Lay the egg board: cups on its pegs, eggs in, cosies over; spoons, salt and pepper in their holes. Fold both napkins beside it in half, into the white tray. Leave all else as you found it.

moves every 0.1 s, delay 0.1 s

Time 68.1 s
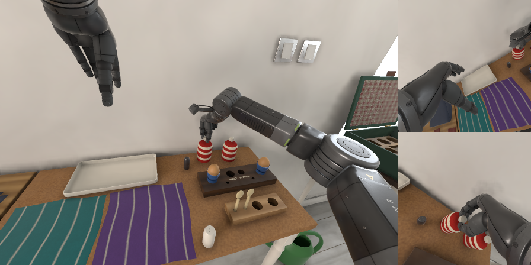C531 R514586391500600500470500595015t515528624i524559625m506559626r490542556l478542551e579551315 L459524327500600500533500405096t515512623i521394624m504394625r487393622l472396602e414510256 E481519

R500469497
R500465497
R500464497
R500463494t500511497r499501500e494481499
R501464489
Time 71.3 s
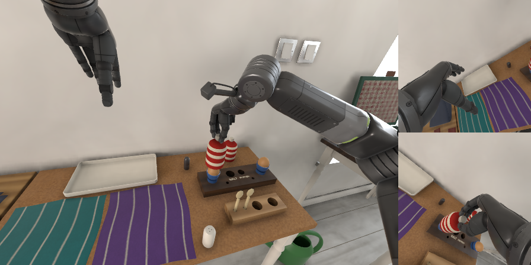C531 R520564355501600499467501595015t515529624i524558625m506559626r490543556l478542551e598542305 L459524327500600500533500405096t515512623i521394624m504394625r487393622l472396602e414511257 E481519

R500505499
R500505499
R500505498
R500505498
R500505499
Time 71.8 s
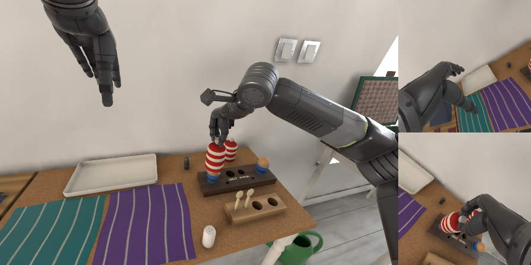C531 R520568355501600499467501595015t515529624i524558625m506559626r490543556l478542551e598544305 L459524327500600500533500405096t515512623i521394624m504394625r487393622l472396602e414511257 E481519

R499504499
R499504499
R499505499
R499505499
R499505498
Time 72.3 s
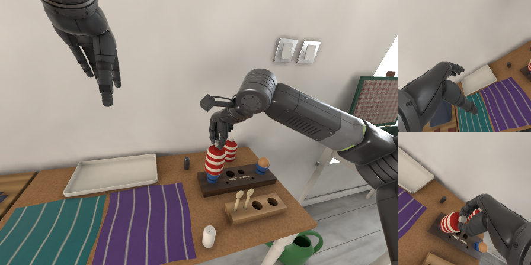C531 R520571356501600499467501595015t515529624i524558625m506559626r490543556l478542551e599545305 L459524327500600500533500405096t515512623i521394624m504394625r487393622l472396602e414511257 E481519

R500505498
R500505498
R499504499
R499505499
R499505499
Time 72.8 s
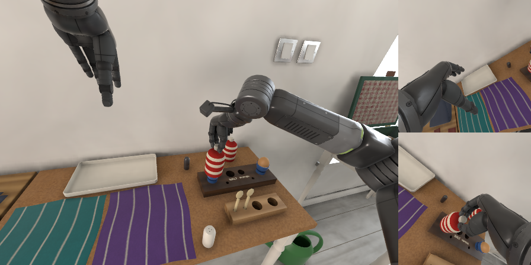C531 R520574355501600499467501595015t515529624i524558625m506559626r490543556l478542551e599546305 L459524327500600500533500405096t515512623i521394624m504394625r487393622l472396602e414511257 E481519

R500505499
R500504499
R500505499
R499505498
R499505498
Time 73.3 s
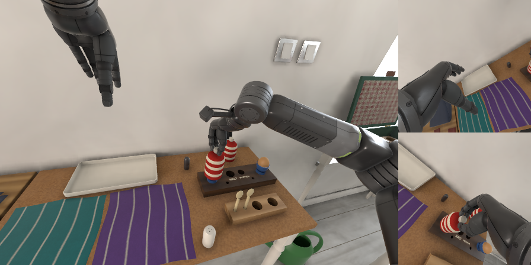C531 R520577356501600500467501595015t515529624i524558625m506559626r490543556l478542551e600548305 L459524327500600500533500405096t515512623i521394624m504394625r487393622l472396602e414511257 E481519

R499505499
R500505499
R500505499e502500499
R500505499e502500499
R499504499e502500499
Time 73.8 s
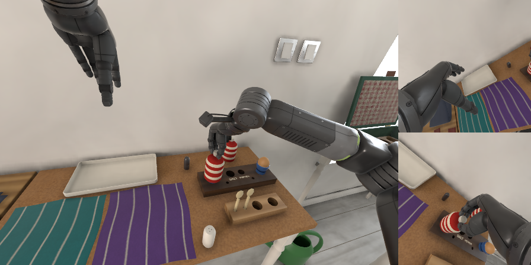C531 R520580355501600499467501595015t515529624i524558625m506559626r490543556l478542551e601548305 L459524327500600500533500405096t515512623i521394624m504394625r487393622l472396602e414511257 E481519

R499504498
R499505498
R499506499
R499505499
R499504499
